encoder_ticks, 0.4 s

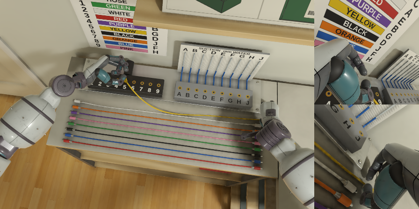R joints 131 56 -107 96 46 -61 47, 880 -408 11, 7 -37 -93, 100 3 6, 0, tips 24 43 133, 27 73 135, 8 54 93. L joints 111 53 -78 80 132 -29 20, 934 195 133, 1 -91 -41, -100 -1 1, 3, tips 24 -42 133, 26 -75 135, 8 -54 93. Torso joints 293. Base. Camera 478 -9 1094, 34 6 -94, 16 -99 -1
3538,2689,827,3135,2571,1359,2588,0,24,43,133,27,73,135,8,54,93,3308,2647,1155,2959,3551,1721,2278,3,24,-42,133,26,-75,135,8,-54,93,293,0,0,2048

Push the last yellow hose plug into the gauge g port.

3534,2689,827,3135,2568,1362,2590,3,24,41,134,27,75,136,8,54,93,3309,2647,1155,2959,3551,1721,2279,3,25,-41,133,27,-76,135,8,-55,93,292,0,0,2048
